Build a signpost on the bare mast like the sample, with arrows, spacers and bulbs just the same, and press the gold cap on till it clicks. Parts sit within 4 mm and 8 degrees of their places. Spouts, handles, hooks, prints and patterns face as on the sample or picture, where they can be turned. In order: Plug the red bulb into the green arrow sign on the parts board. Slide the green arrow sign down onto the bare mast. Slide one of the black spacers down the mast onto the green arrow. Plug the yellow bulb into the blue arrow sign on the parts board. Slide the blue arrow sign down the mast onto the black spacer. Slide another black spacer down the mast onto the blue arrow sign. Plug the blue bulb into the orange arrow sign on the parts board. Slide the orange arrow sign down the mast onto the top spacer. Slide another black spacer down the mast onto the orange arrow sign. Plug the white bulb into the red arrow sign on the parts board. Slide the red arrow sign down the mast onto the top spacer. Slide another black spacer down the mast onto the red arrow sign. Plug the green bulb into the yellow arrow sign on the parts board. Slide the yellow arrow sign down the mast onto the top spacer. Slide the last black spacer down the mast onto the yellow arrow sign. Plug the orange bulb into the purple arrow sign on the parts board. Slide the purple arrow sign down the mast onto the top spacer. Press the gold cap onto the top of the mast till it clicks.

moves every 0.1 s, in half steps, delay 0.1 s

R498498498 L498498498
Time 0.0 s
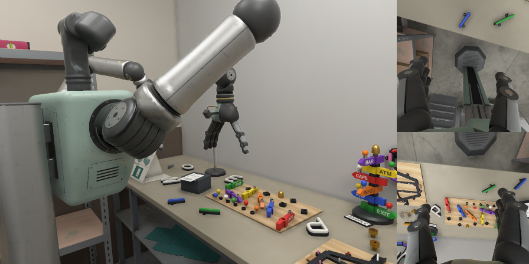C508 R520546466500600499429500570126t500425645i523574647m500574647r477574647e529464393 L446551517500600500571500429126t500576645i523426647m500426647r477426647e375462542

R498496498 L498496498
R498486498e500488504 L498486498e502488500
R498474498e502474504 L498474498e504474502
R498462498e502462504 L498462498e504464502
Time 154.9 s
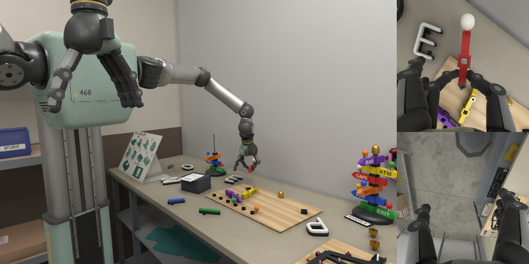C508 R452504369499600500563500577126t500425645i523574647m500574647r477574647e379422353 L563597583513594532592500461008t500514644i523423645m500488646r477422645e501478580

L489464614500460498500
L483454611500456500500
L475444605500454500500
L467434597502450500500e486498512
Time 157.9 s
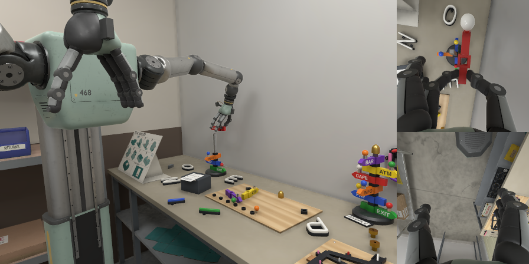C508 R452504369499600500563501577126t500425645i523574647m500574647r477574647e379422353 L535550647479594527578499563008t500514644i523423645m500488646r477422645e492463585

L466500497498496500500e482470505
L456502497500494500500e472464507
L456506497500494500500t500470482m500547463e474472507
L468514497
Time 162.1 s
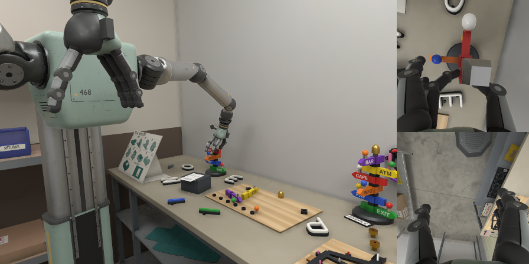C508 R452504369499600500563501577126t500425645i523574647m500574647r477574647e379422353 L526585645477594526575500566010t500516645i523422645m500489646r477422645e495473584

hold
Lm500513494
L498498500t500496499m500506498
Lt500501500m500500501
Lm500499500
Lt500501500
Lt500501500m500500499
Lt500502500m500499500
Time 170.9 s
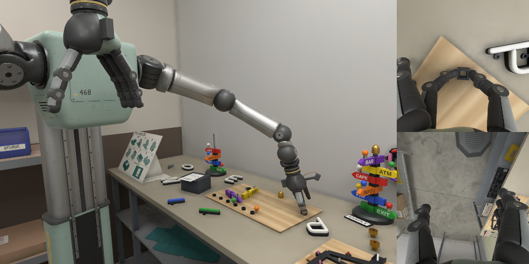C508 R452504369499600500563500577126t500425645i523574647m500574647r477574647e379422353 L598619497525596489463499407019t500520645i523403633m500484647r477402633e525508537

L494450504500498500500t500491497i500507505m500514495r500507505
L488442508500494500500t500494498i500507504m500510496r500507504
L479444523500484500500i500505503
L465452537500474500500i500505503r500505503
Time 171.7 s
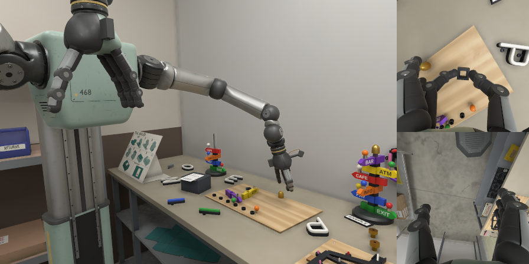C508 R452504369499600500563501577126t500425645i523574647m500574647r477574647e379422353 L587598512528596499496500400019t500520645i523418643m500483647r477418643e519494558

L434442586500446500500t500489496i500504502m500517493
L436444586500446500500t500488496m500519493r500503501
L436446588500448502500t500487495m500520491
L439446592500448502500
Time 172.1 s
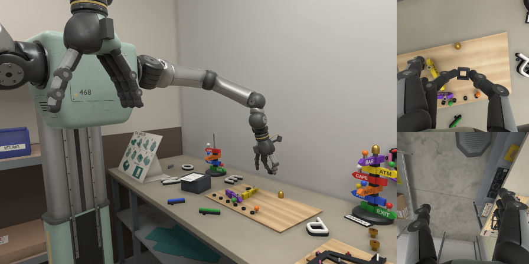C508 R452504369499600500563501577126t500425645i523574647m500574647r477574647e379422353 L575587529526596508531499405019t500520645i523421645m500484646r477421644e510483572

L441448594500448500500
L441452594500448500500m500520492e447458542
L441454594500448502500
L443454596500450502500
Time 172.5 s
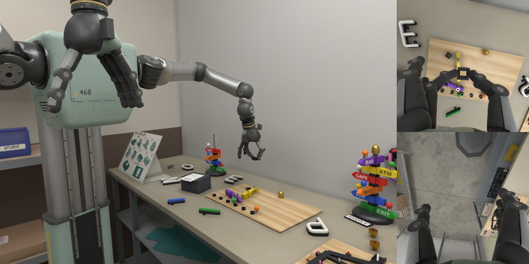C508 R452504369499600500563500577126t500425645i523574647m500574647r477574647e379422353 L560575552520596518569499428018t500520645i523422645m500484646r477422645e499472582

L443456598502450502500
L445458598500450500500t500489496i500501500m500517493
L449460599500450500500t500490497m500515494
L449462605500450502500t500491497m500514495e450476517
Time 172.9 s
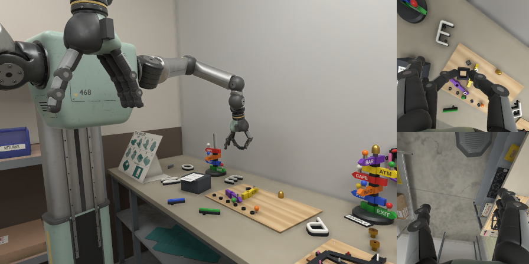C508 R452504369499600500563501577126t500425645i523574647m500574647r477574647e379422353 L549565574511596524591500459019t500520645i523423645m500484646r477422645e486462589

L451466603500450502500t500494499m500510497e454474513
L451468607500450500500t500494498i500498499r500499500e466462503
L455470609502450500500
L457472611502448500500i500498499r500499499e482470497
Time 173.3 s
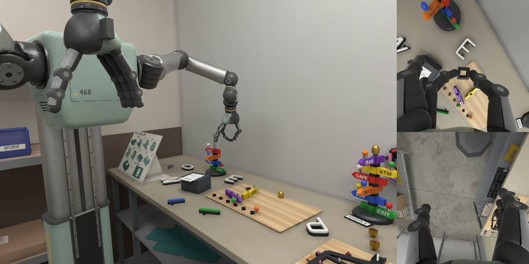C508 R452504369499600500563500577126t500425645i523574647m500574647r477574647e380422353 L538558598501596527600500496019t500520645i523422645m500484647r477421645e475455592

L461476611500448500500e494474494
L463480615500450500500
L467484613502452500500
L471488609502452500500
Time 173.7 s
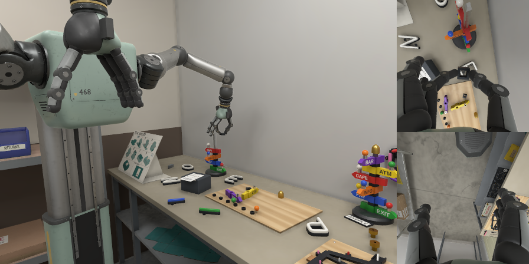C508 R452504369499600500563500577126t500425645i523574647m500574647r477574647e380422353 L530554623490596525594501535019t500520645i523421644m500484647r477421644e473450591

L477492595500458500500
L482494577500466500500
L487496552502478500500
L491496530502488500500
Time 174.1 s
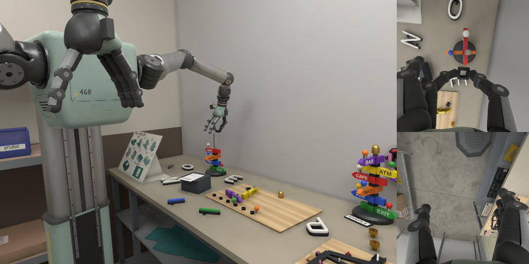C508 R452504369499600500563500577126t500425645i523574647m500574647r477574647e380422353 L527553641483596521581501559019t500520645i523421644m500484647r477421644e479454590

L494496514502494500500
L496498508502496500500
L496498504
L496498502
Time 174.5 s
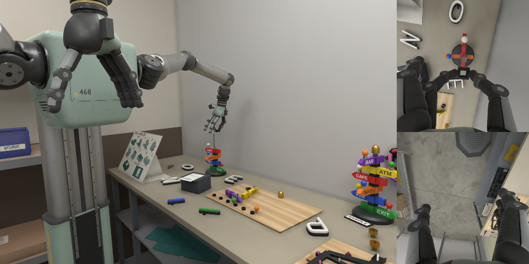C508 R452504369499600500563500577126t500425645i523574647m500574647r477574647e379422353 L526553646482596521577501564019t500520645i523421644m500484647r477421644e482457589

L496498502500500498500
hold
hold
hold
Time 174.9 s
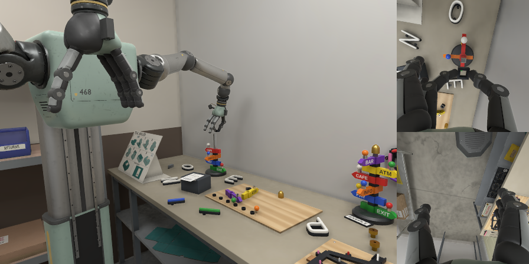C508 R452504369499600500563501577126t500425645i523574647m500574647r477574647e380422353 L526553646482596521577500564019t500520645i523421644m500484647r477421644e482457589

hold
hold
hold
L498500498
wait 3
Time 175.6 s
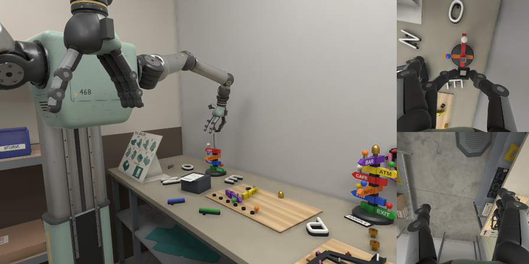C508 R452504369499600500563501577126t500425645i523574647m500574647r477574647e380422353 L526553646482596521577500564019t500520645i523421644m500484647r477421644e482457589

L490498506500498500500
L482500515
L479504521500498500500
L479506521
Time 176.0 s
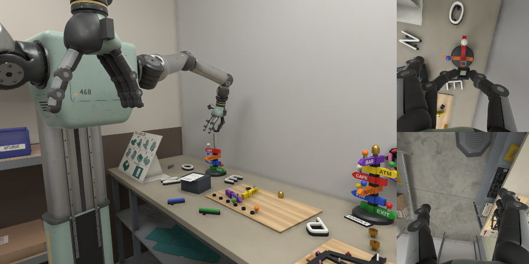C508 R452504369499600500563500577126t500425645i523574647m500574647r477574647e380422353 L524553648482596521576500565019t500520645i523421644m500484647r477421644e482457589

L484512512500498500500
L492516504
L496516500502500500500
L498514500
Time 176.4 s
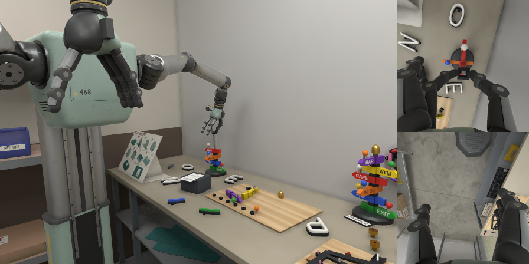C508 R452504369499600500563500577126t500425645i523574647m500574647r477574647e379422353 L522557650482596520575500566019t500520645i523421644m500484647r477421644e482459590

hold
hold
hold
L496512498i500498499m500509497r500498500
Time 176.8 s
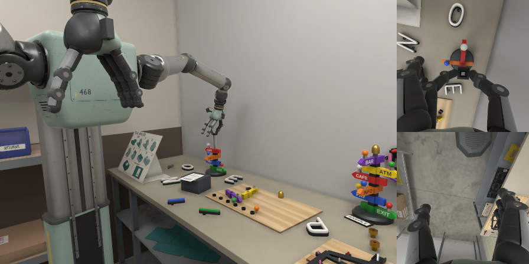C508 R452504369499600500563500577126t500425645i523574647m500574647r477574647e380422353 L522558650482596521575500566019t500520645i523421644m500483647r477421644e482460590

L498526498502500502500t500495498i500497499r500497499
L498540498504500504500i500496499m500508497r500497499
L500550498506500504500i500496498r500497498
L500554498506500506500t500495499r500497498
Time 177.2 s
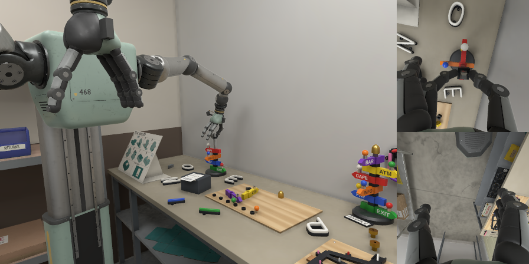C508 R452504369499600500563500577126t500425645i523574647m500574647r477574647e380422353 L522565650480595523575500566019t500521645i523417643m500484647r477418643e484463589

L498554498506500506500t500494498m500509497r500498499
L498550498506500504500t500493498i500501500m500510496r500500501
L498544498506502504500t500494498i500501500m500509497r500501501
L498530500i500501501m500510496
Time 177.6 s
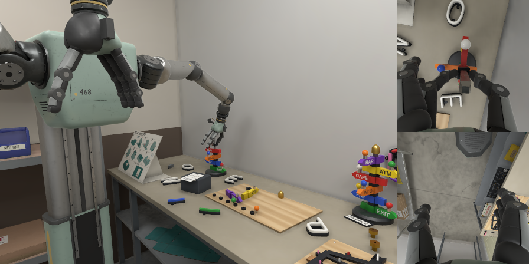C508 R452504369499600500563500577126t500425645i523574647m500574647r477574647e380422353 L522577650476593527575500566019t500520645i523417642m500484647r477415642e490469587

L498518500t500493498i500502501m500511496
Lt500494498i500503502m500510497r500502501
L498502498t500493498i500503502m500512496r500503501
Li500503502m500513496
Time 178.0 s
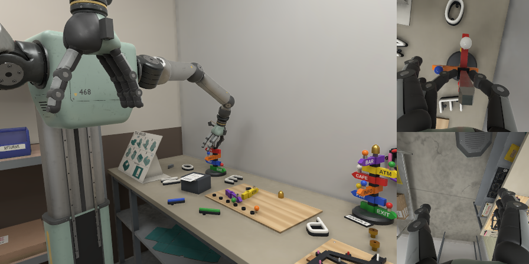C508 R452504369499600500563500577126t500425645i523574647m500574647r477574647e379422353 L522580650476593528576500565019t500520645i523419643m500483647r477418643e492472586

Lt500492498i500503501m500514495r500503501
Lt500491497m500515494r500502501
L498498500500500500500r500502501
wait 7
Lt500492498m500514495
Lt500496499m500507498
Lt500501500m500501500
Lm500499500
Lt500501500
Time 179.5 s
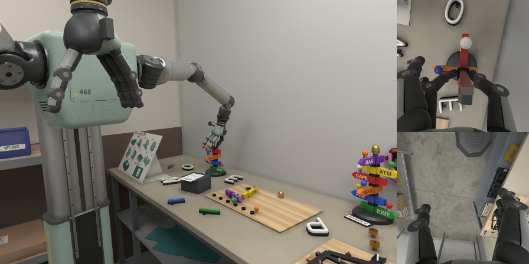C508 R452504369499600500563500577126t500425645i523574647m500574647r477574647e380422353 L522580650475593528576500565021t500520645i523422645m500482647r477422645e492472586

Lt500501500m500500499
Lt500502500m500499500
Lt500506500i500497499m500494500r500497499
Lt500507500i500488494m500491500r500487493
Lt500505500i500486492m500494500r500486492
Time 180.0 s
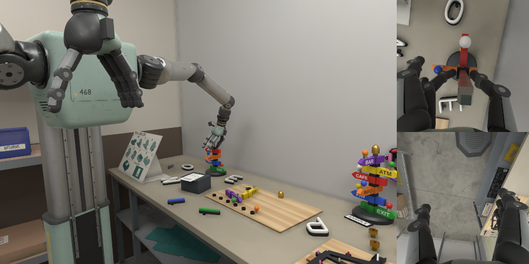C508 R452504369499600500563501577126t500425645i523574647m500574647r477574647e379422353 L522581650475593528576500565028t500524645i523420644m500478647r477420644e493472586

Li500486492r500486492
Li500487491r500487491
Li500490492r500490492
L498488496
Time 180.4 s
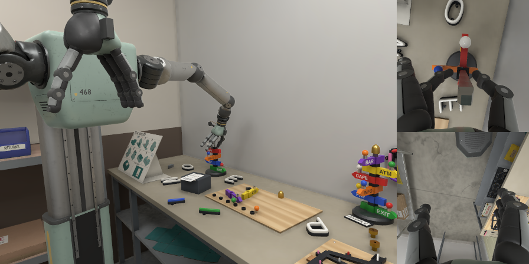C508 R452504369499600500563501577126t500425645i523574647m500574647r477574647e379422353 L522580650475593528576500565036t500528645i523402633m500474647r477402633e493472586

L502474492r500497497
L511460482i500495496r500497498
L523452467r500497498
L527454459500498500500r500496497
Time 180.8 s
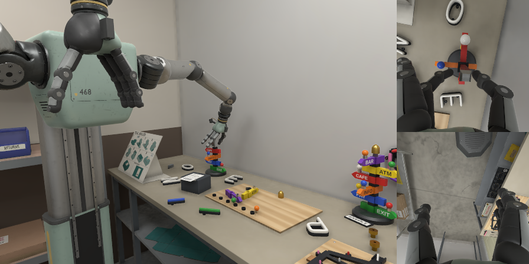C508 R452504369499600500563501577126t500425645i523574647m500574647r477574647e379422353 L524574648476593529576500565036t500528645i523401633m500474647r477400632e491469587

L523460459500496500500i500497497
L507476458498490500500
L485492452498482500500i500498498
L472506439500474498500i500497497
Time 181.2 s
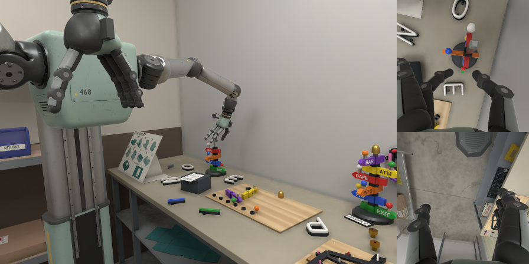C508 R452504369499600500563501577126t500425645i523574647m500574647r477574647e380422353 L529568639474593527573500568036t500528645i523400631m500474647r477398629e490466587

L466518419500468498500
L469524401498468500500e494486500
L479530389498468500500e504490496
L487534382498468500500
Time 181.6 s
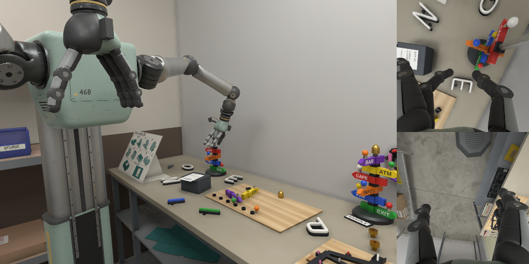C508 R451504369499600500563501577126t500425645i523574647m500574647r477574647e379422353 L522572619469593520554500584036t500528645i523400631m500474647r477397629e486462589

L493536380498470500500
L497538382500472500500
L499538382500474498500i500498498
L503538384498474498500i500496497
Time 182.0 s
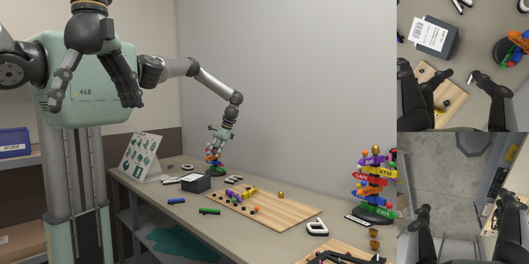C508 R452504369499600500563501577126t500425645i523574647m500574647r477574647e380422353 L521580596466593514537500593036t500528645i523400631m500474647r477397629e488465588

L505540382498474500500
L509540382498474500500i500497498
L513542384500474498500
L515542388500472498500
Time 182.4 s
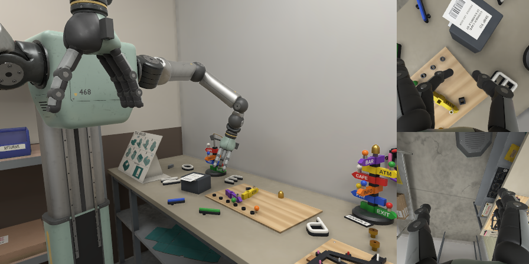C508 R452504369499600500563500577126t500425645i523574647m500574647r477574647e380422353 L523590567465593506516500599036t500528645i523397628m500474647r477397629e496472584

L517544385498472498500
L517544391500472498500
L519546393500470498500
L521544405500470498500
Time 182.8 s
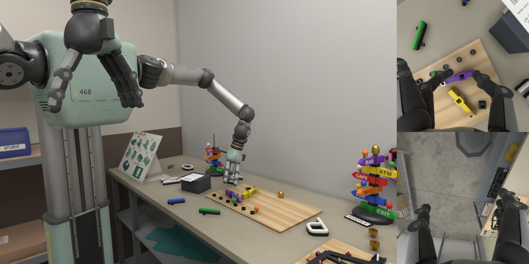C508 R452504369499600500563501577126t500425645i523574647m500574647r477574647e379422353 L526599545465594499497500600036t500528645i523398630m500474647r477397629e506481576

L520540421500474498500
L514530444498480498500
L509518466498486498500
L504508484500492500500
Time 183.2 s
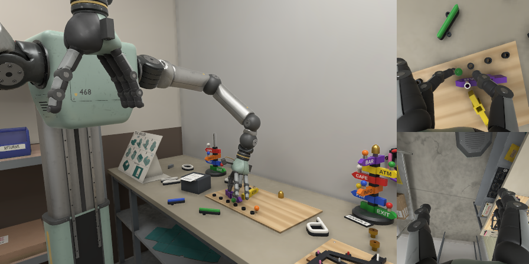C508 R452504369499600500563500577126t500425645i523574647m500574647r477574647e379422353 L531608526467594492476500597036t500528645i523398630m500474647r477397629e513489568

L500504492500496500500
L500502496
L500500498500498498500
L498498498
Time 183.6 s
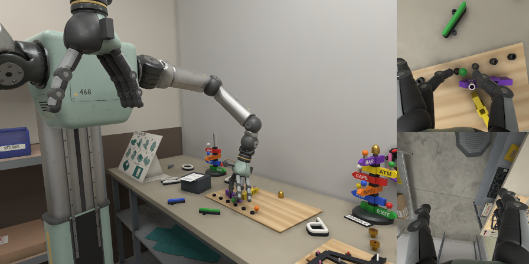C508 R452504369499600500563500577126t500425645i523574647m500574647r477574647e379422353 L532610524467594491473500596036t500528645i523398630m500474647r477397629e514490566

hold
hold
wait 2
L498512502
L500526504500502502500
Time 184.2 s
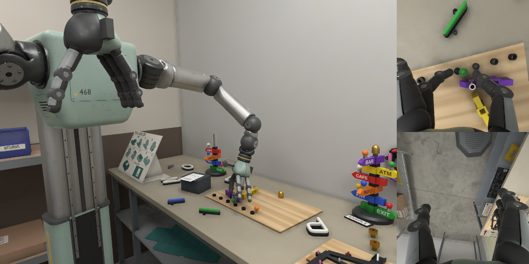C508 R452504369499600500563501577126t500425645i523574647m500574647r477574647e379422353 L532610524467594491473500596036t500528645i523398630m500474647r477397629e514490567

L500528504
L500524500
L498514500
hold
